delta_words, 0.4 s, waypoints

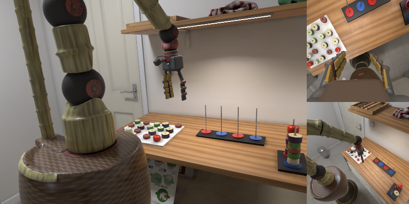R 90 205 963, 7 100 1, 59 -3 -81, 84. Base. Camera 482, -2 23 97, 100 8 0

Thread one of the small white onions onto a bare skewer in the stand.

R left 98 down 56 away 97 tipaway 2 cw 15 tipright 4 close 38
